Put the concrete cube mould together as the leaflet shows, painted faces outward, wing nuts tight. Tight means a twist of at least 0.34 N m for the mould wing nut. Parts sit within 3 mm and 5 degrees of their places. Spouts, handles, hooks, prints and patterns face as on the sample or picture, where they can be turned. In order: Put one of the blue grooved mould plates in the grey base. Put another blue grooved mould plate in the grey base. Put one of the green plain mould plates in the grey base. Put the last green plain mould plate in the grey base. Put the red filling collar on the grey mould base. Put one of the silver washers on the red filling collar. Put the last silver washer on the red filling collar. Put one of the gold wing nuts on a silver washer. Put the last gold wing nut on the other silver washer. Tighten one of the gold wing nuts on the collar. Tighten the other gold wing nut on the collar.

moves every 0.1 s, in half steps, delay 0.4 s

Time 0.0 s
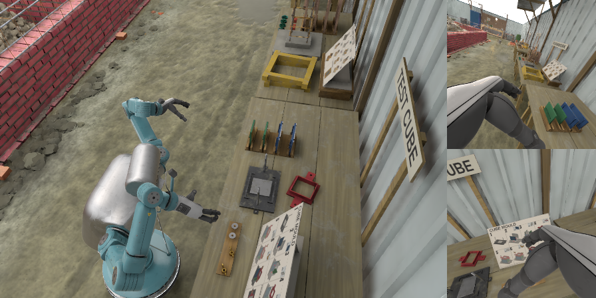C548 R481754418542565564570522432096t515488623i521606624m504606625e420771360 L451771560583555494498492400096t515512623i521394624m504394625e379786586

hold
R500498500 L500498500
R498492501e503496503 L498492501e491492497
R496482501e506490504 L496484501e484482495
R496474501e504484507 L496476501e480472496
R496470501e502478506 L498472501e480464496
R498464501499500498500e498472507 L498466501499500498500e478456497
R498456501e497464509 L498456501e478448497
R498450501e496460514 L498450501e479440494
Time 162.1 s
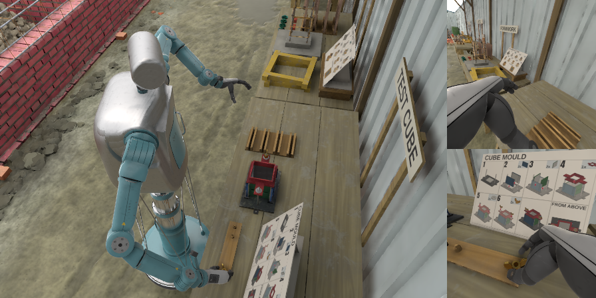C548 R495847397518579559596500471024t516520624i515573625m506544574e409767390 L522787611563564457443500418096t515526615i521381616m504380617e425716637

Rt499503500i500497500
Rt499505500i500495500
Rt499505500i500499500
Rt499505500
Rt500505500
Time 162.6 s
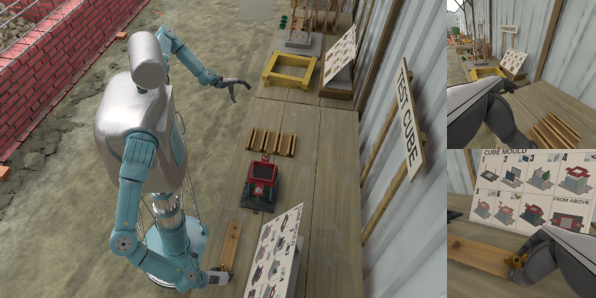C548 R495850397518579559596500471023t516520625i515573625m506544574e410769392 L522787611563564457443500418096t515526615i521381616m504380617e425716637

Rt499505500i500501500
Rt499505500
Rt499505500
Rt499505500
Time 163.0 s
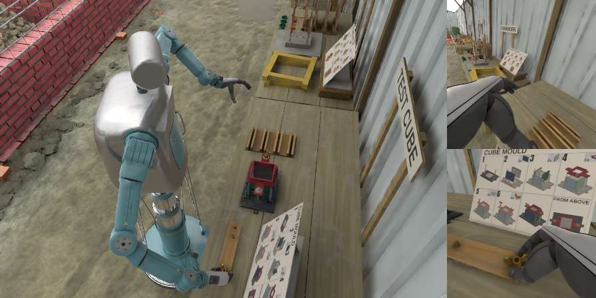C548 R495850397518579559596500471018t516525625i515572625m506544574e410769392 L522787611563564457443500418096t515526615i521381616m504380617e425716637

Rt499506500
Rt499506499
Rt499506499
Rt499506499
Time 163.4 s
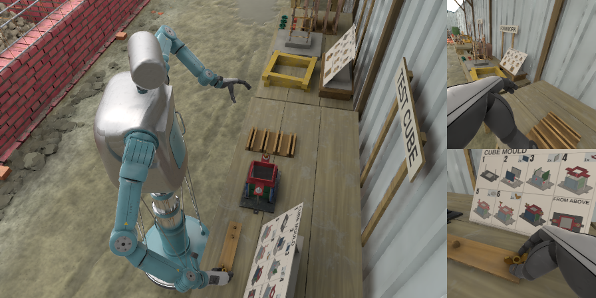C548 R495850397517579559596500471013t516530625i515573625m506544574e410769392 L522787611563564457443500418096t515526615i521381616m504380617e425716637

hold
hold
Rt500499500i500499500
Rt500505498i501493499m500500499
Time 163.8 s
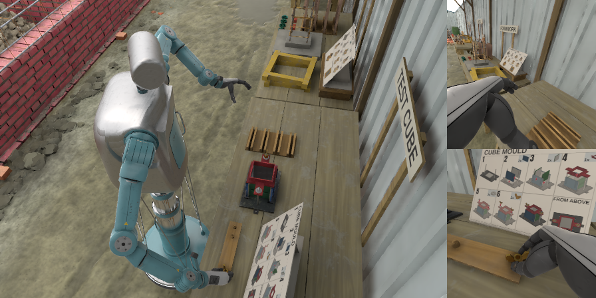C548 R495850397517579559596500471007t516536624i515573625m506544574e410769392 L522787611563564457443500418096t515526615i521381616m504380617e425716637

Rt500511496i501487497m500500497
R500498500i501487497
R503484501t500506498i500493499m500500497
R503468503500502500500t501505498i501495499m500500497
R508454516500504500500m500500497e481468475
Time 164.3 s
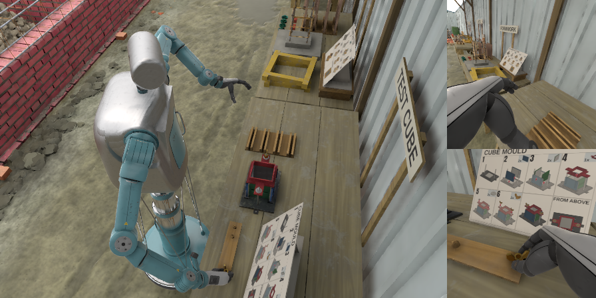C548 R495850397518579559596500471005t516538624i515572625m506544574e410769392 L522787611563564457443500418096t515526615i521381616m504380617e425716637

R516446535500506500500i501494499m500500497e490456463
R527444554501508497500t501507498i501493499m500500497e519432439
R534444569501508497500t501510497i501490498m500500497
R533448573502512499500t501511496i501489497m500500497e590414430
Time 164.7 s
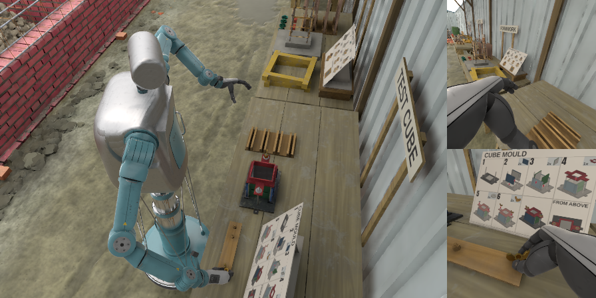C548 R496847397518579558596500470003t515539624i515570625m506544570e409767390 L522787611563564457443500418096t515526615i521381616m504380617e425716637

R532452569502516499500t501513495i501487497m500500497e579442459
R530458570501516502500m500501498e556476485
R533458580499516503500t501513495i502487497
R534458583500518500500m500501499
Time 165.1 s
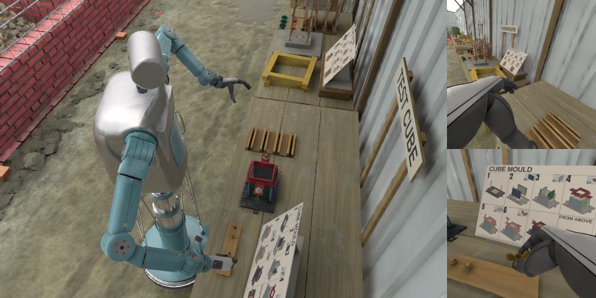C548 R501835408522579558594499466003t516539624i516570625m506544566e413753377 L522787611563564457443500418096t515526615i521381616m504380617e425716637

R537458585500518500500
R538458587500518500500
R538458588500518500500
R540460588500518500500e544568555
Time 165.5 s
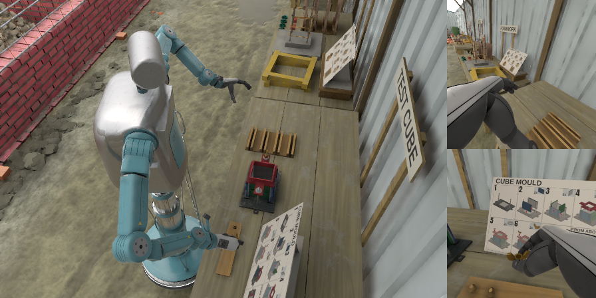C548 R508825424528579555589500455003t516540623i515570625m506545563e427746372 L522787611563564457443500418096t515526615i521381616m504380617e425716637

R541462585500518500500e550568566
R542464587500518500500e551568578
R540466588500516500500e553564590
R540470588500514500500e555554595
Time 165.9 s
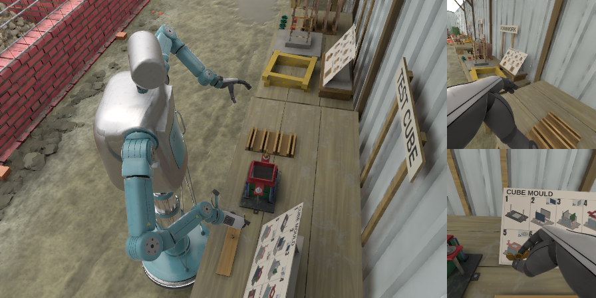C548 R516817442535579550582500443003t516540623i516570625m506545563e434757379 L522787611563564457443500418096t515526615i521381616m504380617e425716637

R540474588500514500500e555544600
R538486580500512500500e548530593
R531502568500508500500e537520578
R521514544499506498500t501508497i501491498
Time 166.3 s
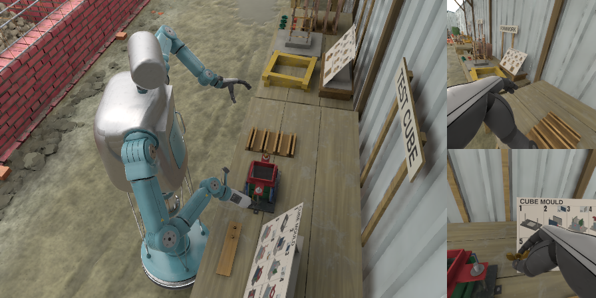C548 R525809460541579546574500433003t516540623i516570625m506545563e445771396 L522787611563564457443500418096t515526615i521381616m504380617e425716637

R509522520t500504499i500495499
R502524506
R501522502m500500501
R500514500
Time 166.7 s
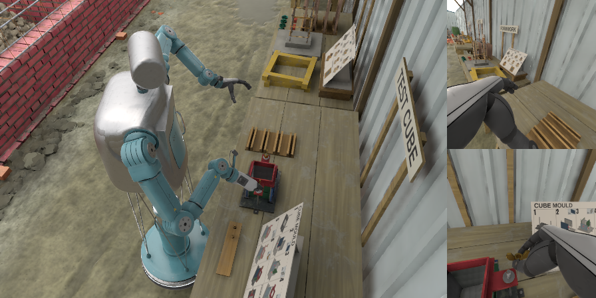C548 R534806477544579542568500427003t516540623i516570625m506545563e455778415 L522787611563564457443500418096t515526615i521381616m504380617e425716637

R500508500
hold
hold
hold
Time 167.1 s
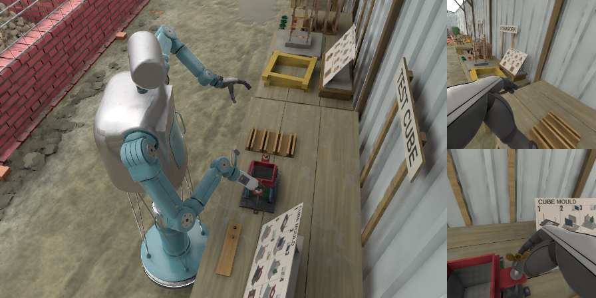C548 R535811480546579541567499426004t516538624i515570625m506545563e455780419 L522787611563564457443500418096t515526615i521381616m504380617e425716637

R498502501503496501500
R497508503504490501500
R495510504504488499500
R495510504502488499500
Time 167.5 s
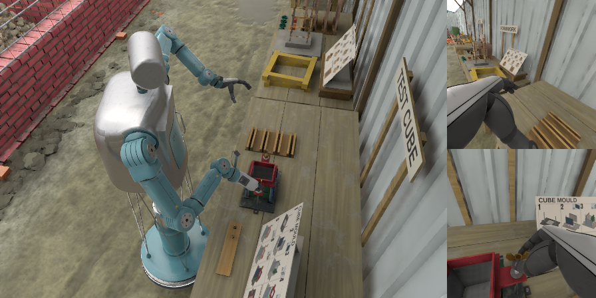C548 R535812480546579541567499426004t516538624i515570625m506545564e455780419 L522787611563564457443500418096t515526615i521381616m504380617e425716637

R499508503
R500510500
R500510500
R500508500
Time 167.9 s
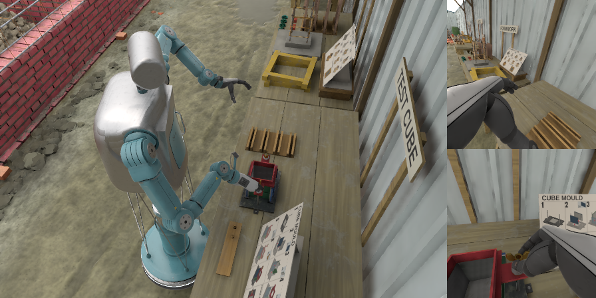C548 R534813481543578546572501431004t516538624i515570625m506545564e454780417 L522787611563564457443500418096t515526615i521381616m504380617e425716637

R500506500
hold
hold
hold
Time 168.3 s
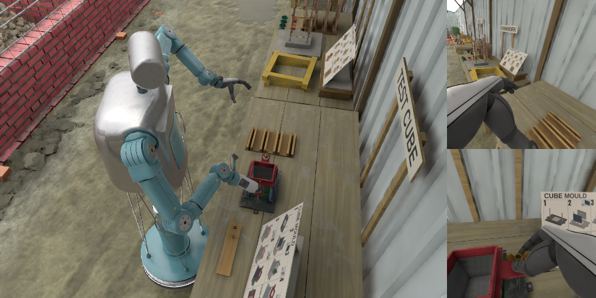C548 R534815481542578547574501432004t516538624i515570625m506545564e453780416 L522787611563564457443500418096t515526615i521381616m504380617e425716637

R500506500
R500512500
R500514500
R500514500e501498497
hold
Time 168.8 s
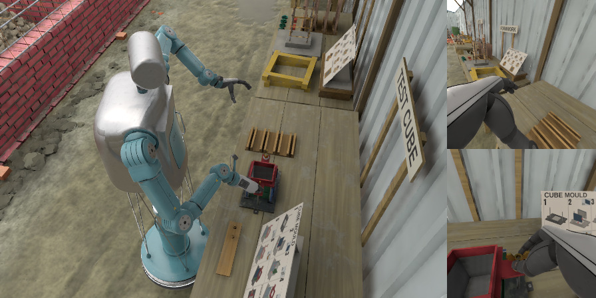C548 R534816481542578547574501432004t516538624i515570625m506545564e453780416 L522787611563564457443500418096t515526615i521381616m504380617e425716637

R499504498t501507498i501494499
Rt501509497i501493499
R500504500t501510496i501491498m500500499
R500504500500500500500t501512496i501490498
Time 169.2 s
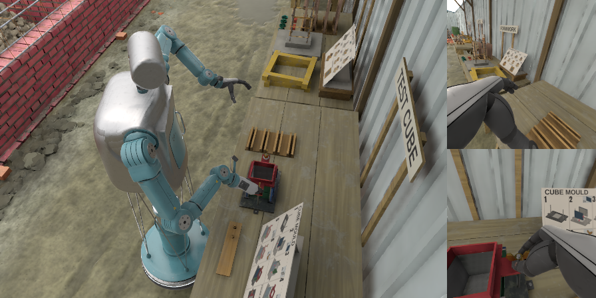C548 R534818481542578547573501432004t516538624i515570625m506545564e453780416 L522787611563564457443500418096t515526615i521381616m504380617e425716637

Rt501513495i501488497
Rt501514495i501487497
Lt505497502i500499499
Ri502487497 Lt534476506i501492495m500495499
Lt558446498i503486491m500485497
Lt558418479i505481486m500476492
Lt525406460i504488490m500473486
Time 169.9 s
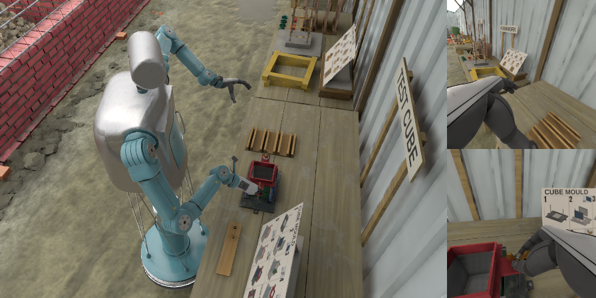C548 R534819481542577547574501432003t516539624i515569625m506545563e453780416 L522787611563564457443500418096t515526615i521381616m504380617e425716637

Lt488419459i503491492
Lt476452475i501495494
Lt483482493i499500500m500499499
Lt491504507i493522518m499522516
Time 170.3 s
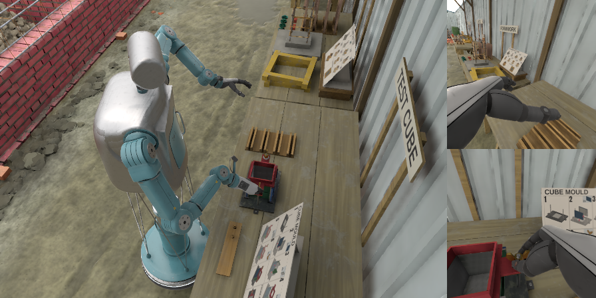C548 R534819481542577547574501432003t516539624i516569625m506545563e453780416 L522787611563564457443500418096t573478614i524367607m504365614e425716637

Lt490520513i490554530m499570521
Lt480534512i493581523m501600489
Lt469543501i497571508m503582459
Lt472536494m502539456
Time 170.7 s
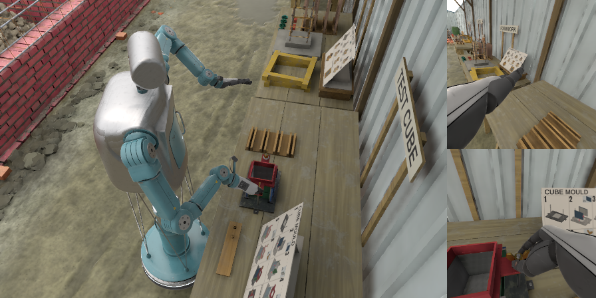C548 R534819481542577547574501432003t516539624i516569625m506545563e453780416 L522787611563564457443500418032t564400575i526358599m504347603e425716637

Lt480524495
Lt490512496m500502493
Lt495503497i501503499m500500494
Rt501507498i501493499 Lt497502497
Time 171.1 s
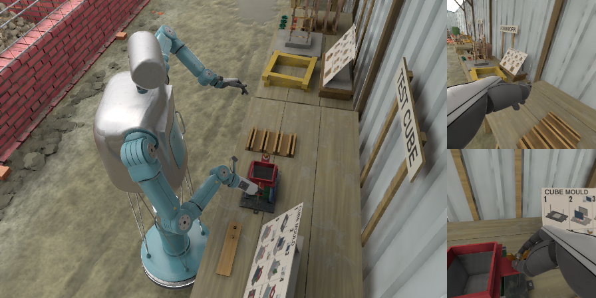C548 R534819481542577547574501432003t516539624i516569625m506545563e453780416 L522787611563564457443500418000t542431588i516435628m505448601e425716637

Rt500501500i500499500
Rt500499500i500501500 Li500501500
Rt500499500i500502500 Li500501500
Rt500498500i500502500
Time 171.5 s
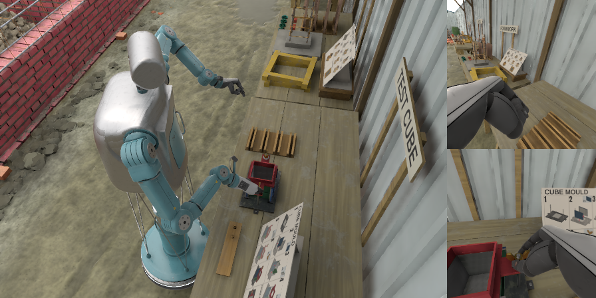C548 R534819481542577547574501432003t516539624i516569625m506545563e453780416 L522787611563564457443500418000t523455582i517451625m506457577e425716637

Rt500497500i500503500
Rt499485500i500508500m500499504
Rt499482500i499509500m500498507
Ri500505500m500498507
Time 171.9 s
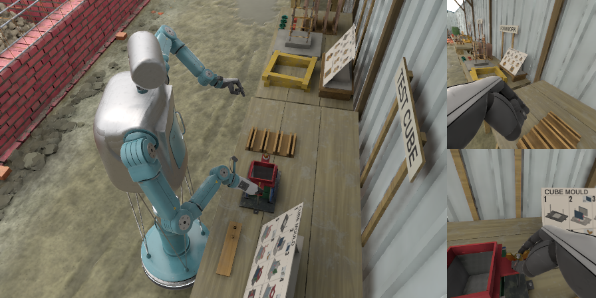C548 R534819481542577547574501432006t516537624i516571625m506545563e453780416 L522787611563564457443500418000t521456580i517452625m506456574e425716637

Rt500492500i500501500m500499507
Ri500497500m500500505
Ri500496500
L503502491
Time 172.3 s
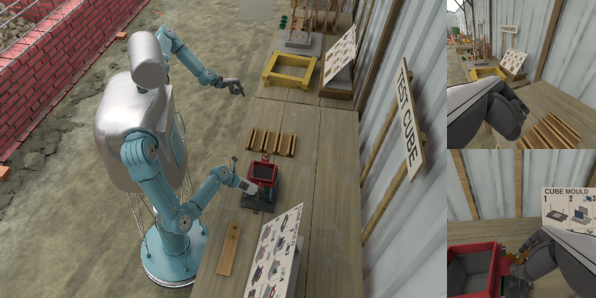C548 R534819481542578547574501432020t515526624i515578625m506544566e453780416 L522787611563564457443500418000t521456580i518453624m506456574e425716637

L507504477501504502500
R500494500 L513506458503508503500
R500480500 L521508442506512504500
R500470500 L526510426509518508500
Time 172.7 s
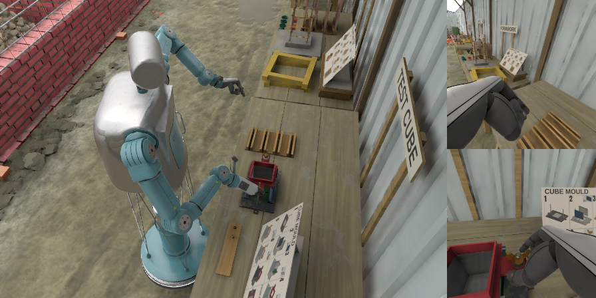C548 R534819481542578547574501432027t515518624i515578625m506543573e453780416 L522787611563564457443500418000t521456580i518453624m506456574e425716637

R500468500498498501500 L528510415511522509500
R498470501491496503500 L532510407511526509500
R497474503480494504500 L533510404513530508500
R494480508475490506500 L533512404516532509500e577514478
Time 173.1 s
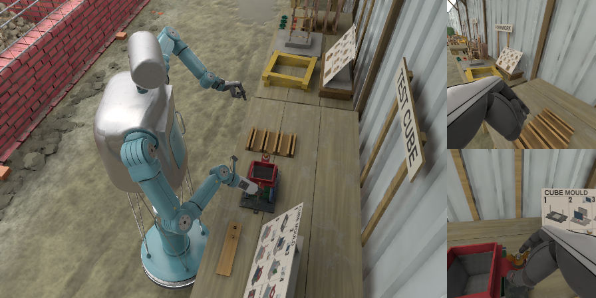C548 R534817481542578547573501432027t515518624i515576625m506543574e453780416 L524788603560566455439501421000t521456580i518453624m506456574e430718636

R494482508473490509500m500500501 L533512404518534509500e582510473
R494486508477490508500 L533512404519536506500e583508466
R494488506483492506500 L531516403518534504500e583510459
R495492504489496504500 L531516403518532504500
